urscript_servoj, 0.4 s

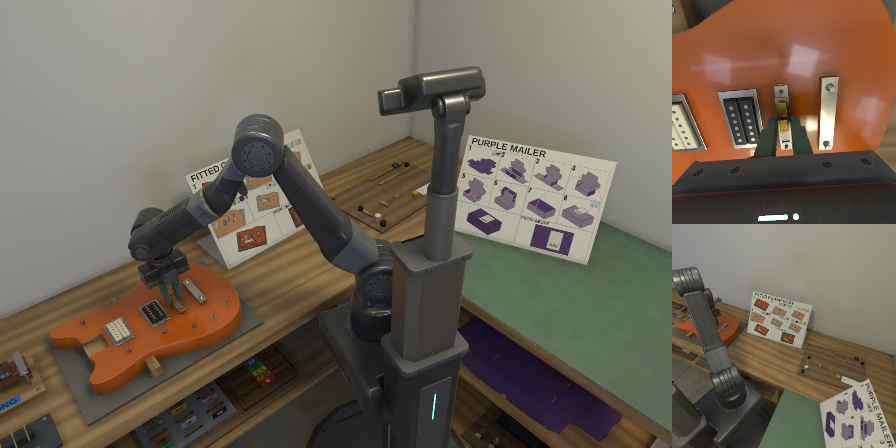R joints -70 41 80 0 60 54, 302 476 941, 0 0 -100, 27 -96 0, 17. Torso joints 453. Base. Camera -783 451 1869, 75 -31 -59, -40 -91 -4
servoj([-1.2209, 0.7136, 1.3894, 0.0033, 1.0409, 0.9410])
rq_move(216)
set_torso([0.453])
set_base([0.000, 0.000, 0.0000])

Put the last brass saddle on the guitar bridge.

servoj([-1.2157, 0.6677, 1.3660, 0.0032, 1.1094, 0.9317])
